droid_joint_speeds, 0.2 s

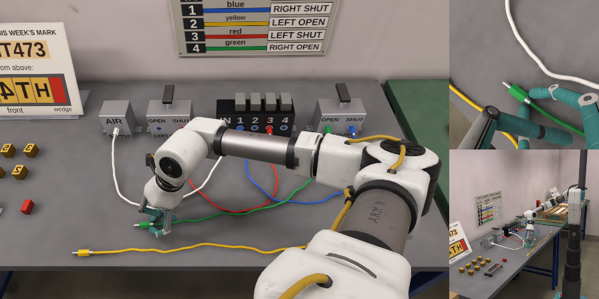R joints 57 47 -84 106 -105 58 -30, 415 -37 864, 3 39 -92, -7 -92 -39, 42, tips 0 53 154, 13 7 199, -13 7 199. Torso joints 468. Base. Camera 40 -193 1594, 62 -7 -78, -13 -99 -2

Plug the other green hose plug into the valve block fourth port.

[0.00, 0.00, 0.00, 0.00, 0.00, 0.00, 0.00, 0.77, 0.000, 0.000, 0.000, -0.045, -0.018, -0.010, 0.041, -0.017, -0.010, 0.000, 0.000, 0.000, 0.00]
